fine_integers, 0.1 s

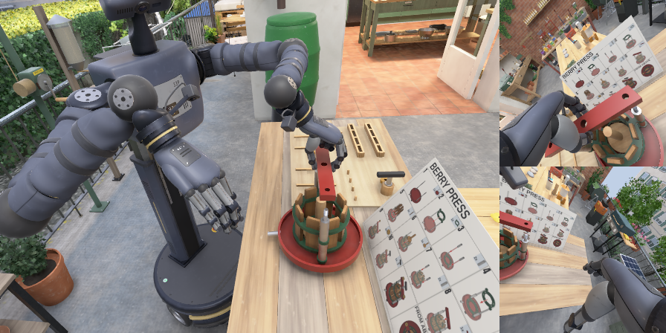R 538 -291 386, 0 0 -100, 100 0 0, 96, tips 15 -12 123, 21 106 124, 4 106 125, -13 107 122, -28 104 102. L 620 27 298, 0 0 -100, -87 -49 0, 28, tips 15 -25 124, 24 -68 125, 7 -68 125, -10 -43 56, -22 -41 51. Base. Camera 842 -534 745, -51 62 -59, 81 58 -10
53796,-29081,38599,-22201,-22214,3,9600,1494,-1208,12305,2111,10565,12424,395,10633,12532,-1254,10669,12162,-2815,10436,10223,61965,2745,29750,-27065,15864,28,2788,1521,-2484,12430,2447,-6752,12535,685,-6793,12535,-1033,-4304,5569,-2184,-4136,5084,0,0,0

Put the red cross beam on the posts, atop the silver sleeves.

53767,-28967,38640,-22204,-22218,0,9600,1492,-1200,12307,2112,10562,12425,393,10631,12533,-1256,10666,12164,-2816,10434,10224,62008,2013,27832,-27076,15873,-30,1336,1829,-5639,11227,2181,-5108,12014,595,-5204,11820,-1056,-4337,5548,-2142,-4132,5081,-3,0,5
